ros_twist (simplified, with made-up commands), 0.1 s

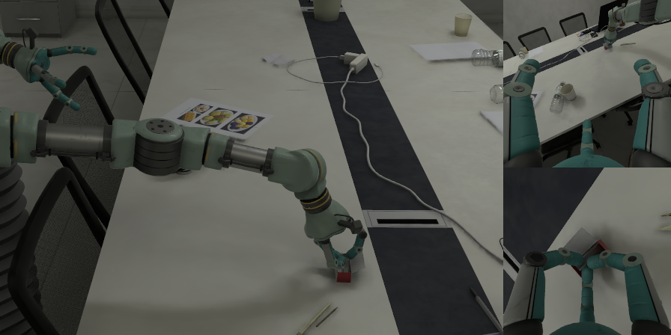R 597 -704 33, 30 -30 -91, -75 51 -42, 10, tips 0 -15 133, 7 5 130, -12 8 133. L 435 -11 281, 45 -85 -27, -81 -52 26, 142, tips 0 82 147, 71 -41 147, -71 -41 147. Camera -410 -1383 890, 64 60 -47, 69 -72 2

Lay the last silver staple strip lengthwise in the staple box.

right_twist: {linear: {x: -0.003, y: 0.003, z: -0.003}, angular: {x: 0.00, y: 0.00, z: 0.00}}
right_gripper: {position: 0.000}
right_thumb: {thumb_x: 0.000, thumb_y: 0.000, thumb_z: 0.000}
right_index: {index_x: 0.000, index_y: 0.000, index_z: 0.000}
right_middle: {middle_x: 0.000, middle_y: 0.000, middle_z: 0.000}
left_twist: {linear: {x: 0.000, y: 0.000, z: 0.000}, angular: {x: 0.00, y: 0.00, z: 0.00}}
left_gripper: {position: 0.142}
left_thumb: {thumb_x: 0.000, thumb_y: 0.000, thumb_z: 0.000}
left_index: {index_x: 0.000, index_y: 0.000, index_z: 0.000}
left_middle: {middle_x: 0.000, middle_y: 0.000, middle_z: 0.000}
